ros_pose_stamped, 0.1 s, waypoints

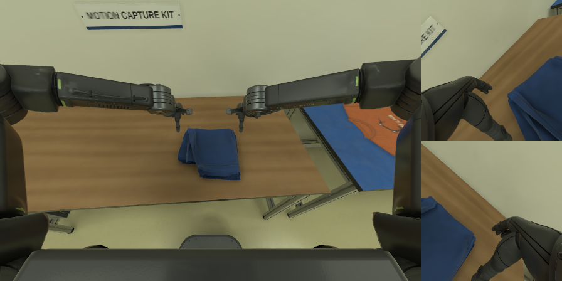R 562 -122 1026, 1 0 -100, 100 -1 1, 81, tips 12 -10 103, 18 89 104, 3 90 105, -11 90 102, -23 86 87. L 563 131 1026, 1 0 -100, -100 1 -1, 81, tips 12 11 103, 20 -89 104, 5 -89 105, -8 -34 55, -18 -32 50. Base. Head 0 52. Camera 130 0 1443, 62 0 -79, 0 -100 0
right_pose: {position: {x: 0.5617, y: -0.1218, z: 1.0258}, orientation: {x: 0.710, y: 0.704, z: 0.003, w: 0.001}}
right_gripper: {position: 0.0806}
right_thumb: {thumb_x: 0.0123, thumb_y: -0.0103, thumb_z: 0.1033}
right_index: {index_x: 0.0181, index_y: 0.0889, index_z: 0.1043}
right_middle: {middle_x: 0.0033, middle_y: 0.0896, middle_z: 0.1055}
right_ring: {ring_x: -0.0105, ring_y: 0.0895, ring_z: 0.1018}
right_little: {little_x: -0.0231, little_y: 0.0865, little_z: 0.0865}
left_pose: {position: {x: 0.5626, y: 0.1308, z: 1.0262}, orientation: {x: -0.705, y: 0.709, z: -0.004, w: 0.003}}
left_gripper: {position: 0.0806}
left_thumb: {thumb_x: 0.0124, thumb_y: 0.0105, thumb_z: 0.1032}
left_index: {index_x: 0.0200, index_y: -0.0889, index_z: 0.1044}
left_middle: {middle_x: 0.0052, middle_y: -0.0891, middle_z: 0.1054}
left_ring: {ring_x: -0.0081, ring_y: -0.0335, ring_z: 0.0551}
left_little: {little_x: -0.0178, little_y: -0.0324, little_z: 0.0504}
base: {forward: 0.0000, left: 0.0000, turn_left: 0.000}
head: {pan: 0.000, tilt: 0.900}

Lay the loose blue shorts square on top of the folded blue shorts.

right_pose: {position: {x: 0.5119, y: -0.1387, z: 1.0401}, orientation: {x: 0.710, y: 0.704, z: 0.000, w: -0.001}}
right_thumb: {thumb_x: 0.0124, thumb_y: -0.0106, thumb_z: 0.1031}
right_index: {index_x: 0.0180, index_y: 0.0882, index_z: 0.1047}
right_middle: {middle_x: 0.0034, middle_y: 0.0891, middle_z: 0.1050}
right_ring: {ring_x: -0.0105, ring_y: 0.0897, ring_z: 0.1017}
right_little: {little_x: -0.0235, little_y: 0.0872, little_z: 0.0861}
left_pose: {position: {x: 0.5229, y: 0.1477, z: 1.0399}, orientation: {x: -0.705, y: 0.709, z: -0.001, w: 0.002}}
left_thumb: {thumb_x: 0.0125, thumb_y: 0.0095, thumb_z: 0.1036}
left_index: {index_x: 0.0200, index_y: -0.0886, index_z: 0.1044}
left_ring: {ring_x: -0.0082, ring_y: -0.0335, ring_z: 0.0551}
left_little: {little_x: -0.0173, little_y: -0.0324, little_z: 0.0498}
base: {forward: 0.0000, left: -0.0004, turn_left: 0.000}
head: {pan: -0.014, tilt: 0.898}
